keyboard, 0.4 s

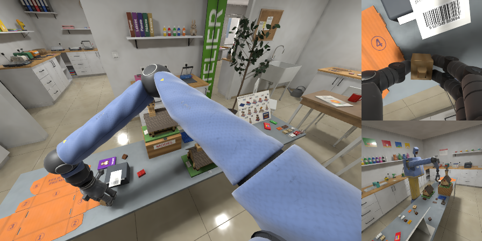R -399 717 251, 3 100 0, 99 -3 -11, 30, tips 0 -27 176, 15 25 177, -15 25 177. Base. Camera 770, 0 61 79, 100 0 0

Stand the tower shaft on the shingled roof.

> d36 r56 w14 q2 x15
